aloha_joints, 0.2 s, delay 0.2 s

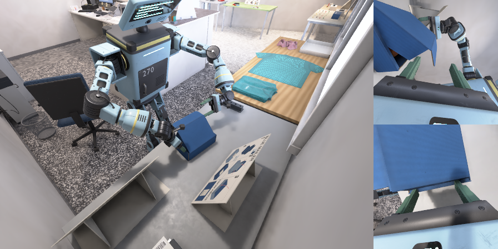R joints 99 49 -115 90 109 -43 -50, 499 -237 81, 9 42 -90, 98 -20 0, 90. L joints 97 18 -134 60 -148 -72 117, 493 21 179, -27 -96 -6, -36 4 93, 73. Torso joints 498. Base. Camera 929 -694 860, -45 56 -70, 78 62 -1
[1.686, 0.320, -2.330, 1.046, -2.582, -1.265, 2.036, 0.66, 1.723, 0.852, -2.007, 1.564, 1.908, -0.759, -0.867, 0.82, 0.498, 0.000, 0.000, 0.000]

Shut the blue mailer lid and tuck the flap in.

[1.823, 0.285, -2.319, 1.035, -2.809, -1.193, 1.607, 0.68, 1.713, 0.840, -2.021, 1.558, 1.890, -0.746, -0.852, 0.82, 0.497, 0.000, 0.000, 0.000]
